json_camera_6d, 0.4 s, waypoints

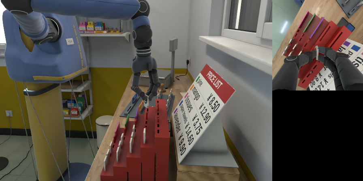R 45 21 990, 7 94 34, 89 -22 40, 0, tips 0 -13 175, 15 9 177, -15 10 177. Base. Camera 586, -1 -95 -30
{"arm": {"position": [0.045, 0.021, 0.990], "rotation": [-0.447, -0.274, 0.852, 0.891, -0.215, 0.399], "gripper": 0.000, "thumb": [0.000, -0.013, 0.175], "index": [0.015, 0.009, 0.177], "middle": [-0.015, 0.010, 0.177]}, "base": [0.000, 0.000, 0.000]}

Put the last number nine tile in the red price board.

{"arm": {"position": [0.037, 0.070, 0.886], "rotation": [0.031, -0.304, 0.952, 0.996, -0.065, -0.054], "gripper": 0.000, "thumb": [0.000, 0.010, 0.164], "index": [0.015, -0.009, 0.169], "middle": [-0.015, -0.008, 0.168]}, "base": [0.000, 0.000, 0.000]}
